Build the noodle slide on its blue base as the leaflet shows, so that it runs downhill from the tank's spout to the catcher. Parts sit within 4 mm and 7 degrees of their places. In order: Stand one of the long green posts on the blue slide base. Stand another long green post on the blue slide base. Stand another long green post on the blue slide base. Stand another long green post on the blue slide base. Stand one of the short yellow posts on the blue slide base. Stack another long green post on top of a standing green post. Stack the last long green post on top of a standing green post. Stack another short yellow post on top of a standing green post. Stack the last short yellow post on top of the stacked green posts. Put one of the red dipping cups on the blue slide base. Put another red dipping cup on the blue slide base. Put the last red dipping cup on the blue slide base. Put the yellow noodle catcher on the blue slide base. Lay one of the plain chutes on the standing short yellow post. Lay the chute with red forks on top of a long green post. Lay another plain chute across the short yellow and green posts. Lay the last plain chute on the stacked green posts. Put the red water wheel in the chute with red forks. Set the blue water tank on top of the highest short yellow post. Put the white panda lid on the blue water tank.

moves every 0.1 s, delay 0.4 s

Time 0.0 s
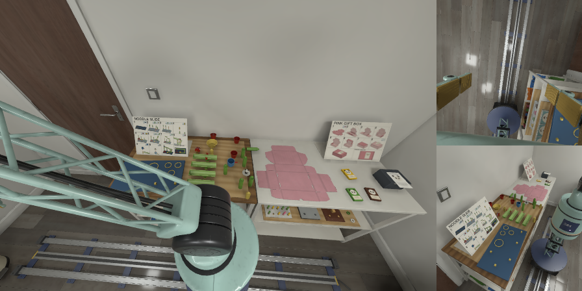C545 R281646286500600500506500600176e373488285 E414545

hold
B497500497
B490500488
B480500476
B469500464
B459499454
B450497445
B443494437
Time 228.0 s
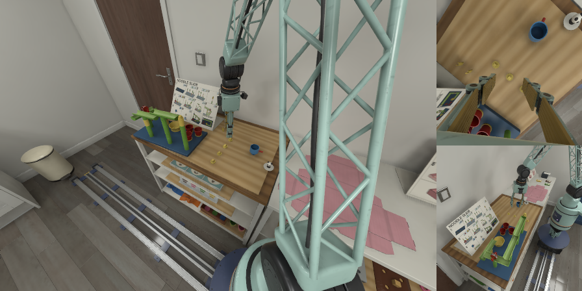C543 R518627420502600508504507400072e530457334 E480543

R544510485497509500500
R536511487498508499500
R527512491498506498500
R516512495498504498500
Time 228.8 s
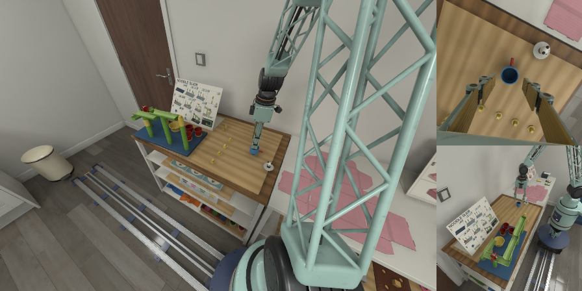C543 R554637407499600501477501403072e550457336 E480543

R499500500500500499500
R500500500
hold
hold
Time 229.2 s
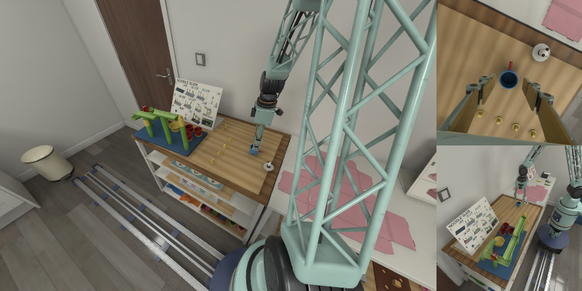C543 R555639407499600500475500403072e551459338 E480543

hold
R499508501
R499516502
R499523502
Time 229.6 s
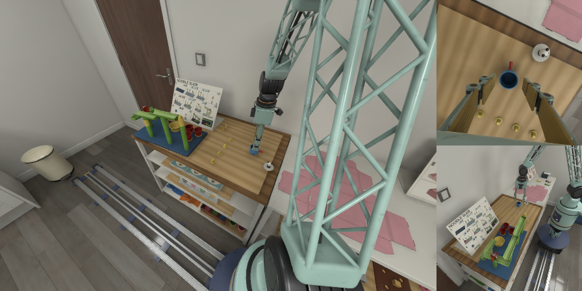C543 R555639407500600500475500403072e551458338 E480543

R500523500
R500519500500501500500
R500513500
R500506500
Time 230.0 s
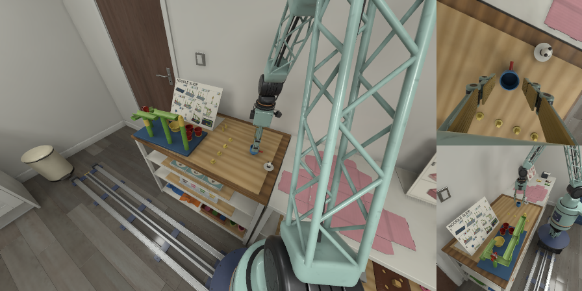C543 R555644407500600500475500403072e551460341 E480543

hold
hold
R500500500500500500476
hold
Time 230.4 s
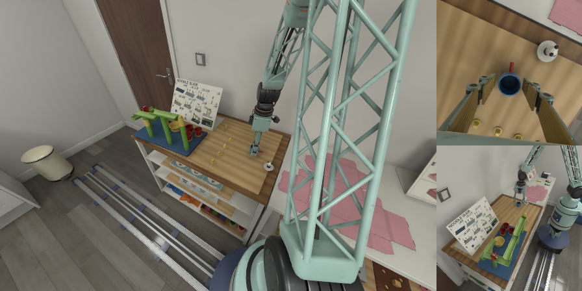C543 R555651407500600500474500403072e551464348 E480543

hold
hold
hold
hold
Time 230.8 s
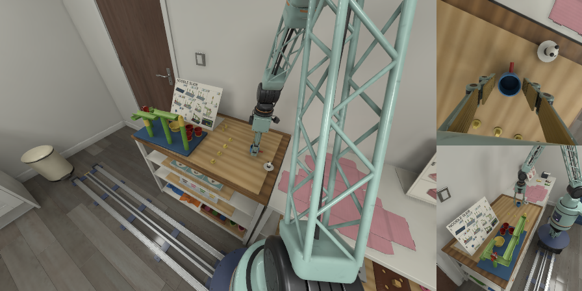C543 R555651407500600500474500403070e551464348 E480543

R500499500
R500494500500499500500
R499488500500498500500
R499485500500494500500
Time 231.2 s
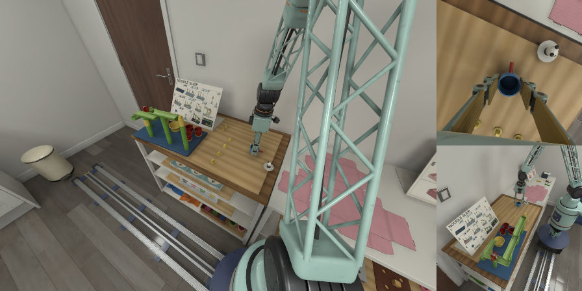C543 R555651407500600500474500403053e551464348 E480543

R498484500500490500500
R496481500500486500500
R493478500500483500500
R489477501500481500500
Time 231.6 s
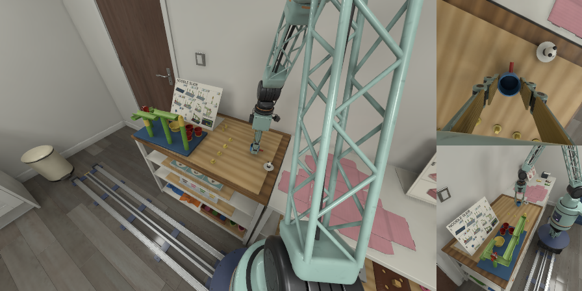C543 R555648407500600500476500403053e551463346 E480543

R487479501499480500500
R485479500499481500500
R483481500500481501500
R482482501500480501500
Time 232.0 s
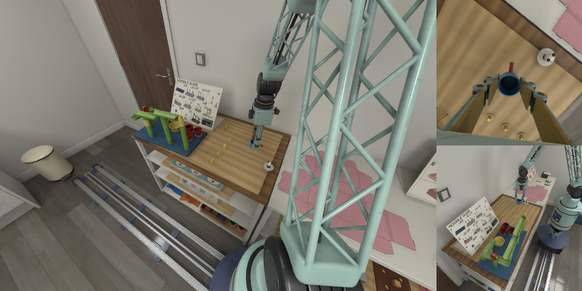C543 R553640407500600500495501400053e550459339 E480543

R481482501500480501500
R480484501499481501500
R480484500499481500500
R479485501500480501500
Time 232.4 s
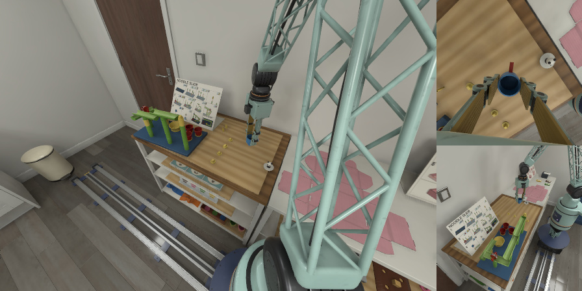C543 R546631407500600500527500404053e546455333 E480543

R479485501500480501500
R479486501500481501500
R479486500499481501500
R478485500500480501500
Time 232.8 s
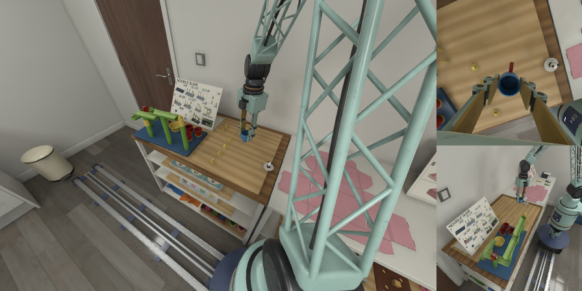C543 R539624407501600500551500414053e542453327 E480543

R478485501500480501500
R479486501500481501500
R479487501499481501500
R479486500499481501500
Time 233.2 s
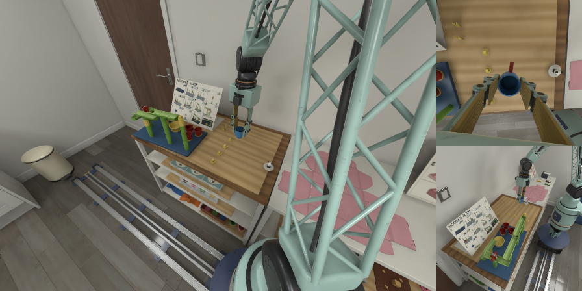C543 R530618408501600500573499432053e538451323 E480543

R478485501500480501500
R479485501500480501500
R478486501500481501500
R479486501500481501500
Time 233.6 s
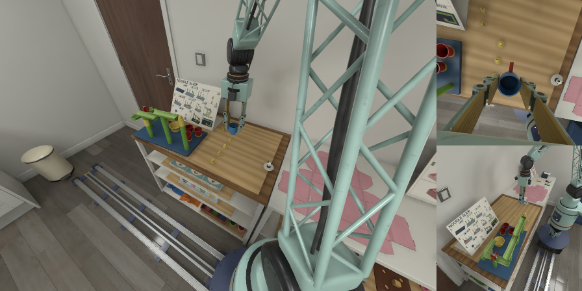C543 R521612408500600500590500456053e535450320 E480543

R478486500500480501500
R479485500500480501500
R479486501499481500500
R479486501499481500500
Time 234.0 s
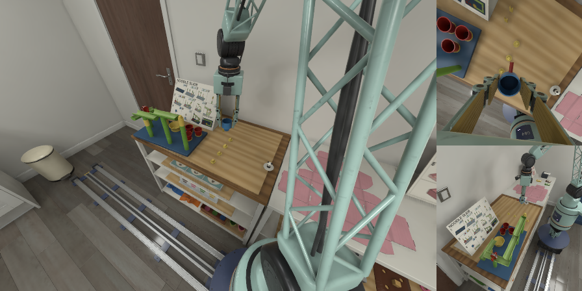C543 R510605408500600500599500488053e532449317 E480543

R478486501500481501500
R479485500500480501500
R479486501500480501500
R478486501499481501500
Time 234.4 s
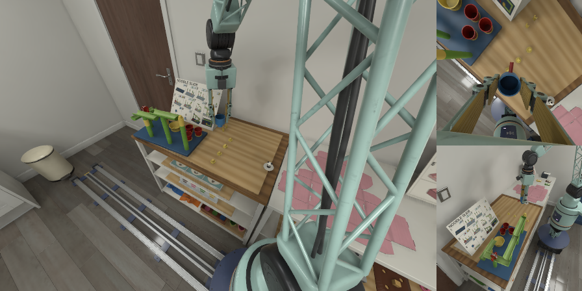C543 R502599409501600500599499513053e529449315 E480543

R479486500499481501500
R478485501500481501500
R479486501500480501500
R478486501500480501500
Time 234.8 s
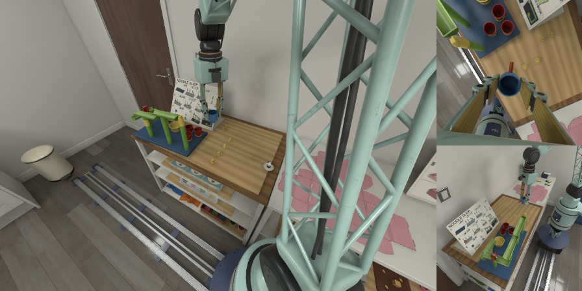C543 R492593409501600500589499545053e527448313 E480543

R479486500500481501500
R480486500500483500500
R483488500500484500500
R486491501500487501500
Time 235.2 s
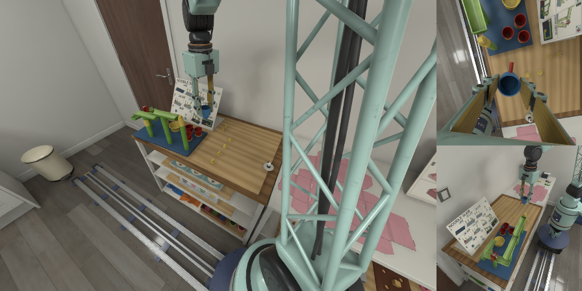C543 R483586409501600500572500569053e524448312 E480543

R489493501499489501500
R492495501500493501500
R494497500500495500500
hold
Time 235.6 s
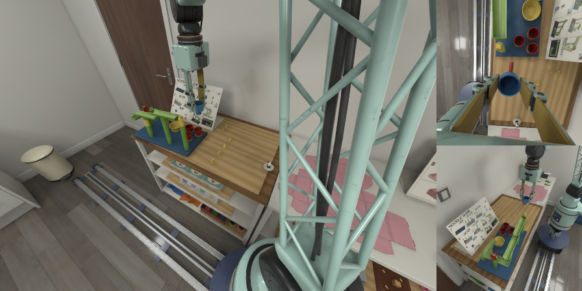C543 R475581409501600500553499585053e521449311 E480543

R499499500
hold
hold
R494501501
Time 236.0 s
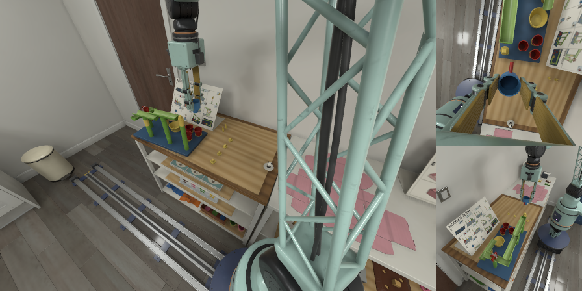C543 R472579409501600500544500590053e520449312 E480543

R488502502
R480503503
R476502504
R472502504500500501500
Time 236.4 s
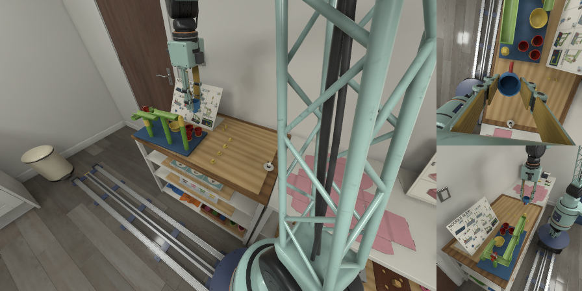C543 R472579409500600500544500590053e520449311 E480543

R473503505
R475504504
R479505503
R485507502
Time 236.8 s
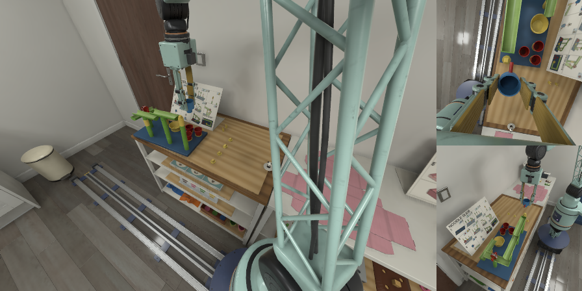C543 R464579410501600500544500590053e516451314 E480543

R490509502
R496508501
R499507500
R501506500
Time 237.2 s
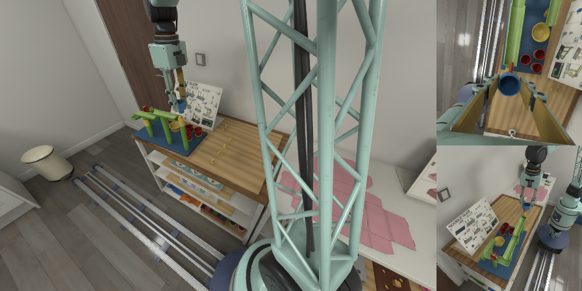C543 R453582412501600499544500590053e510453318 E480543

R500507500
R500507500
R500508500
R500508500
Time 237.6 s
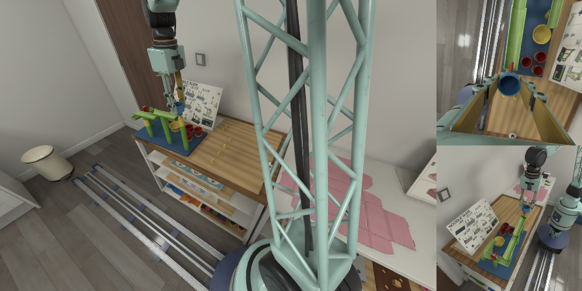C543 R451585412500600500544500590053e508455320 E480543

R500508500
R500505500
R500502500
hold
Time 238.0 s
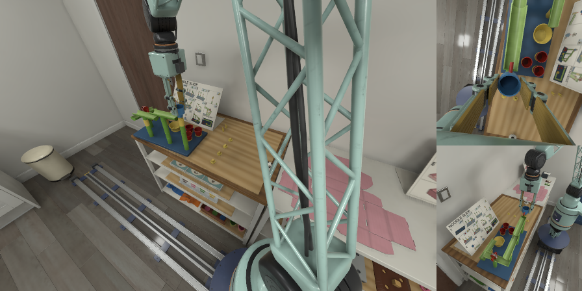C543 R451588413500600500544500590053e508455321 E480543

hold
R500501500500500500517
hold
hold
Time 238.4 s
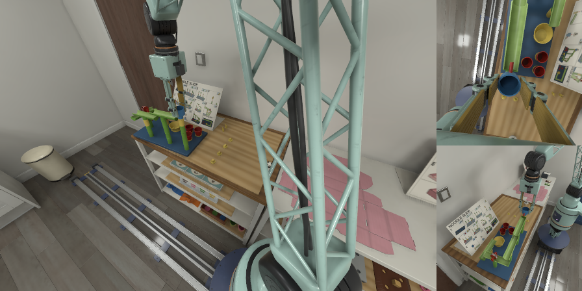C543 R451590413500600500544500590053e507455321 E480543

hold
hold
hold
R500496500
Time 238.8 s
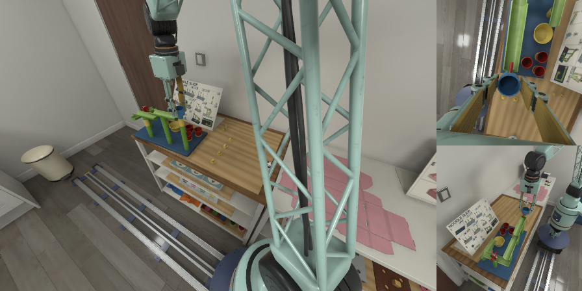C543 R451590413500600500544500590064e507455321 E480543

R500490500
R500481500
R501472500
R512473496
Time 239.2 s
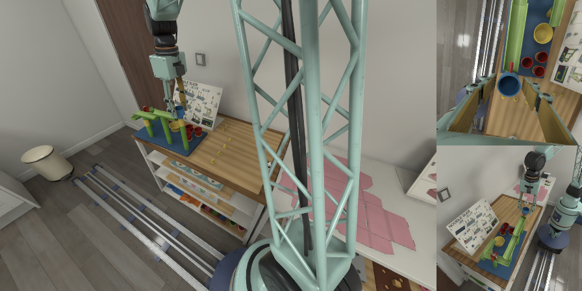C543 R451590413500600500544500590070e507455321 E480543

R530484491
R544500488500500500476
R548513487
R548520486499499499500
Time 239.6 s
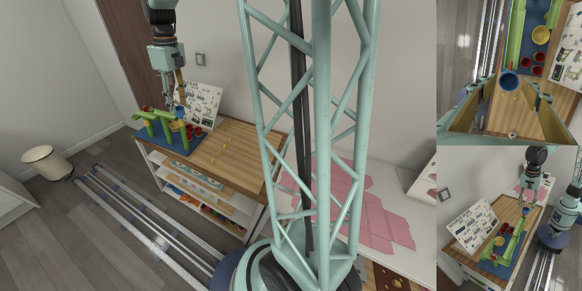C543 R452581412500600500544500590070e509454319 E480543

R548522487
R549522487
R549522487500499499500
R548522486
